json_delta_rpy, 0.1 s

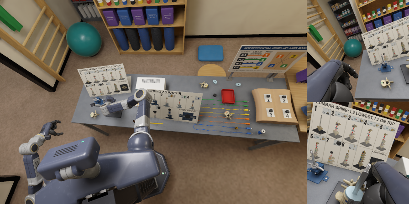R 572 21 168, 16 34 -93, 90 -43 0, 17, tips 17 22 124, 15 64 126, 7 44 67, -10 42 60, -21 40 54. L 422 332 345, 17 -26 -95, -98 0 -17, 45, tips 15 -5 124, 15 -87 126, 6 -43 74, -10 -41 66, -21 -39 60. Base. Camera -74 -332 1305, 42 -1 -91, -31 -94 -14

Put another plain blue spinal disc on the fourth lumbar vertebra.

{"right": {"grip": 0.02}, "left": {"grip": 0.46}}
